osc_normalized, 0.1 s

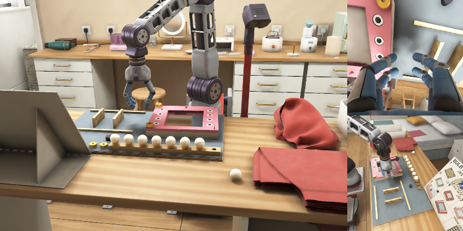R 637 -225 897, -1 0 -100, 19 -98 -1, 32, tips 18 -24 146, 18 24 147, -18 24 146, -18 -23 146. Base. Camera 1786 86 1314, -92 -15 -37, -15 99 -2

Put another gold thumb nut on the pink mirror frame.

[0.109, -0.066, -0.001, 0.005, 0.002, 0.203, 0.48, 0.000, 0.000, 0.000, 0.000, 0.000, 0.000, 0.000, 0.000, 0.000, 0.000, 0.000, 0.000, 0.000, 0.000, 0.000]
